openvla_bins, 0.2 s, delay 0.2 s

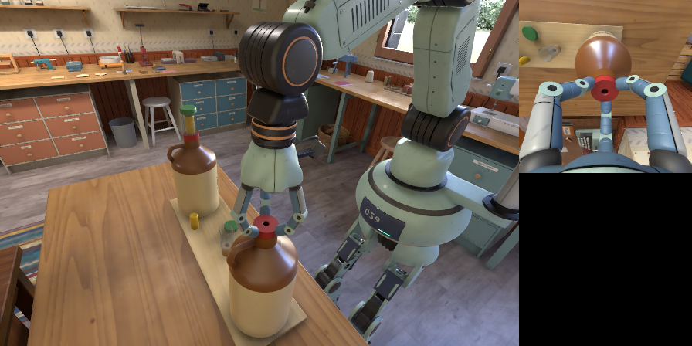R 12 84 419, -4 86 51, 6 51 -86, 33, tips 0 -25 144, 20 13 144, -21 14 145. Base. Camera 569, 4 -83 -55

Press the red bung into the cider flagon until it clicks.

128 127 128 128 128 128 74 128 124 129 131 130 128 125 130 129 128 128 128
